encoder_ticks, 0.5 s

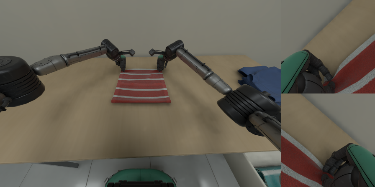R joints 80 20 -55 60 41 -65 28, 745 -132 816, 3 1 -100, 100 8 3, 5, tips 17 41 121, 21 59 124, 4 63 124, -12 62 122, -28 64 109. L joints 100 23 -96 59 68 -50 39, 745 118 816, 2 0 -100, -99 10 -2, 0, tips 16 -38 122, 17 -56 122, 6 -43 71, -10 -40 63, -21 -39 57. Torso joints 160. Base. Head 0 35. Camera 189 0 1197, 66 0 -75, 0 -100 0
2956,2279,1420,2732,2512,1313,2364,5,17,41,121,21,59,124,4,63,124,-12,62,122,-28,64,109,3191,2313,959,2716,2819,1474,2496,0,16,-38,122,17,-56,122,6,-43,71,-10,-40,63,-21,-39,57,160,0,0,2048,2048,2447

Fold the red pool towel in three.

2947,2291,1421,2756,2509,1307,2374,0,17,46,120,21,55,123,4,59,124,-12,58,122,-28,60,109,3202,2326,935,2743,2823,1480,2517,0,17,-48,119,18,-47,120,6,-44,65,-10,-40,59,-21,-40,53,160,0,0,2048,2048,2447
